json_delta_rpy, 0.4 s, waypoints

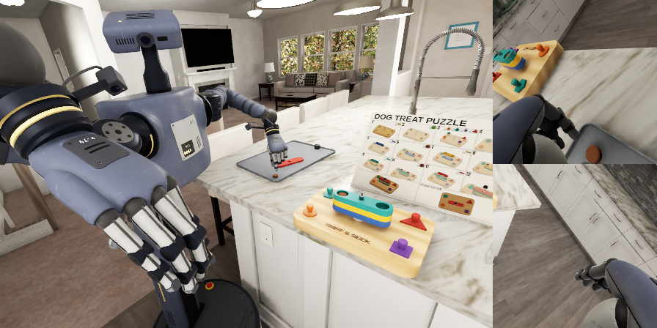R 366 -439 1233, 0 0 -100, 100 0 0, 96, tips 15 -12 123, 21 106 124, 4 106 125, -13 107 122, -28 104 102. L 295 335 973, 0 0 -100, -50 87 0, 18, tips 15 -24 124, 15 -70 125, 6 -44 74, -10 -40 66, -21 -39 59. Base. Camera 540 -584 1409, -35 85 -40, 94 34 -9

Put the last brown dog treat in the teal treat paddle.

{"right": {"position": {"x": 0.2, "y": -0.3, "z": -0.5}}, "left": {"position": {"x": 1.6, "y": -2.6, "z": -32.6}, "rotation": {"roll": 0.2, "pitch": 0.0, "yaw": -0.1}, "grip": 0.19, "thumb": {"thumb_x": -0.1, "thumb_y": 0.0, "thumb_z": 0.0}, "index": {"index_x": -0.4, "index_y": 0.1, "index_z": 0.2}, "middle": {"middle_x": -0.1, "middle_y": -0.1, "middle_z": -0.2}, "ring": {"ring_x": 0.0, "ring_y": 0.1, "ring_z": 0.0}, "little": {"little_x": 0.2, "little_y": 0.0, "little_z": -0.6}}, "base": {"forward": -0.1, "left": 0.1, "turn_left": 0.0}}
